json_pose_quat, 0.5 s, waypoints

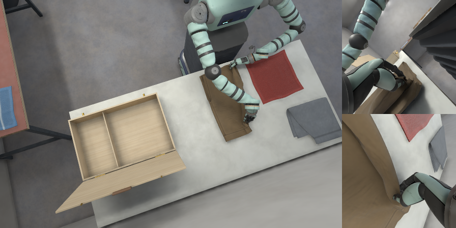R 658 -68 831, 27 -48 -83, 24 87 -43, 0, tips 12 35 103, 16 46 104, 3 48 105. L 292 -15 835, 0 -47 -88, 1 88 -47, 0, tips 12 -38 102, 20 -45 105, 1 -45 105. Base. Camera 743 -608 2243, -19 7 -98, 32 95 1
{"right": {"position": [0.658, -0.068, 0.831], "rotation": [0.163, 0.084, 0.954, -0.238], "gripper": 0.000, "thumb": [0.012, 0.035, 0.103], "index": [0.016, 0.046, 0.104], "middle": [0.003, 0.048, 0.105]}, "left": {"position": [0.292, -0.015, 0.835], "rotation": [0.000, -0.005, -0.971, 0.241], "gripper": 0.000, "thumb": [0.012, -0.038, 0.102], "index": [0.020, -0.045, 0.105], "middle": [0.001, -0.045, 0.105]}, "base": [0.000, 0.000, 0.000]}

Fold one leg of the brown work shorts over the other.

{"right": {"rotation": [0.157, 0.088, 0.955, -0.236], "gripper": 0.012, "thumb": [0.013, 0.027, 0.104], "index": [0.018, 0.052, 0.105], "middle": [0.004, 0.051, 0.105]}, "left": {"gripper": 0.013, "thumb": [0.013, -0.027, 0.104], "index": [0.017, -0.052, 0.105], "middle": [0.004, -0.051, 0.105]}, "base": [0.000, 0.001, 0.000]}
